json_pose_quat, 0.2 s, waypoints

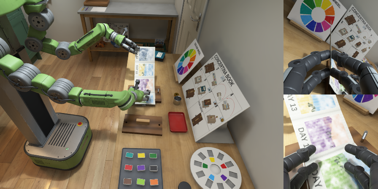R 721 3 849, 22 83 -50, 97 -26 0, 50, tips 18 -33 147, 18 33 146, -18 33 146, -18 -33 146. L 648 234 997, 91 -19 -36, 10 -76 65, 0, tips 18 5 146, 18 -6 146, -18 -7 146, -18 5 146. Base. Camera 816 -756 1539, -9 73 -68, 99 15 3
{"right": {"position": [0.721, 0.003, 0.849], "rotation": [0.303, -0.687, -0.530, -0.395], "gripper": 0.050, "thumb": [0.018, -0.033, 0.147], "index": [0.018, 0.033, 0.146], "middle": [-0.018, 0.033, 0.146], "ring": [-0.018, -0.033, 0.146]}, "left": {"position": [0.648, 0.234, 0.997], "rotation": [0.265, 0.793, 0.228, 0.499], "gripper": 0.000, "thumb": [0.018, 0.005, 0.146], "index": [0.018, -0.006, 0.146], "middle": [-0.018, -0.007, 0.146], "ring": [-0.018, 0.005, 0.146]}, "base": [0.000, 0.000, 0.000]}

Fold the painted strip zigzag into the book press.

{"right": {"ring": [-0.018, -0.033, 0.147]}, "left": {"position": [0.653, 0.195, 1.018], "rotation": [0.150, 0.831, 0.161, 0.511], "thumb": [0.018, -0.006, 0.140], "index": [0.018, 0.010, 0.137], "middle": [-0.018, 0.011, 0.136], "ring": [-0.018, -0.014, 0.136]}}
